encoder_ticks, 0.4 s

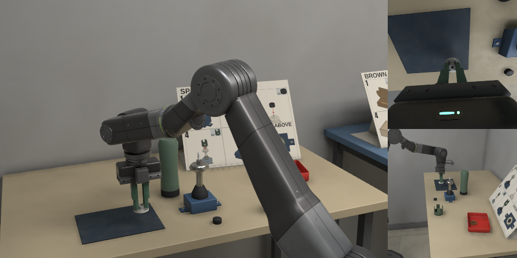R joints 46 45 61 0 74 30, 436 -479 64, 0 0 -100, -97 -25 0, 16. Torso joints 317. Base. Camera 396 753 645, -8 -95 -29, -99 10 -3
2568,2563,2737,2048,2889,2389,16,317,0,0,2048

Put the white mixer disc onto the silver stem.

2618,2510,2673,2048,3007,2319,0,317,0,0,2048
